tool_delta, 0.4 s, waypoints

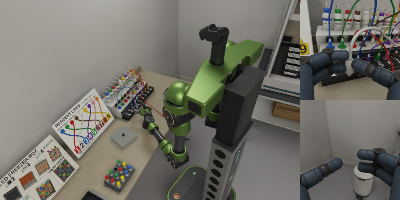R 459 1191 1568, 15 6 99, 99 -8 -15, 22, tips 0 -20 130, 12 19 131, -12 19 131. L -195 1181 1265, -67 13 73, 74 0 68, 4, tips 0 11 126, 12 -10 129, -12 -11 130. Base. Camera 2121, -5 67 74, 100 7 0

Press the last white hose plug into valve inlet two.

R500500500500500500501t500500500i500500500m500500500 L468488564510509506496t500482486i500517490m500518489 B500500500
